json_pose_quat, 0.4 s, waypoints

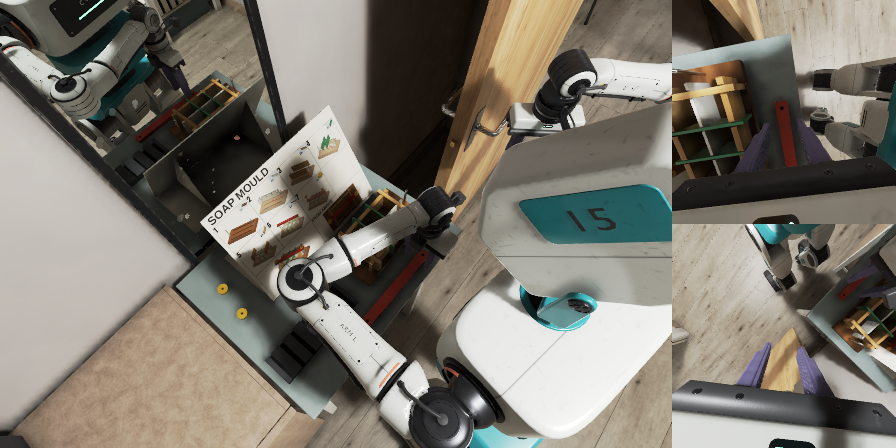R 305 -295 1086, 0 0 -100, 70 71 0, 48. L 323 -31 905, 0 0 -100, -99 -17 0, 48. Base. Camera 114 339 1856, 39 -25 -89, -62 -78 -5
{"right": {"position": [0.305, -0.295, 1.086], "rotation": [0.001, -0.380, -0.925, 0.001], "gripper": 0.048}, "left": {"position": [0.323, -0.031, 0.905], "rotation": [0.000, 0.764, -0.646, 0.002], "gripper": 0.048}, "base": [0.000, 0.000, 0.000]}

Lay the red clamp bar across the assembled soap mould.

{"left": {"position": [0.313, 0.030, 0.906], "rotation": [-0.002, 0.766, -0.642, 0.000]}}
